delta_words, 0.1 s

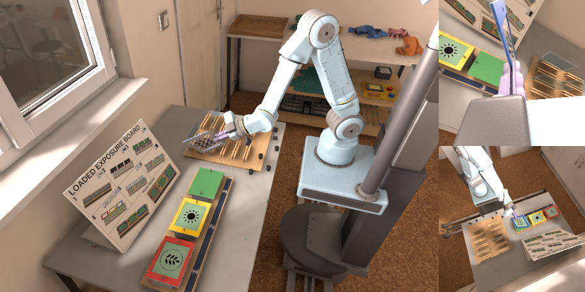R -17 683 844, -87 49 4, -19 -40 89, 2. Base. Camera 1665, -1 65 76, 100 1 0

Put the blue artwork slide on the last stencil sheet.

R right 5 down 14 near 34 tipaway 15 ccw 3 tipleft 4 close 2 B500500500
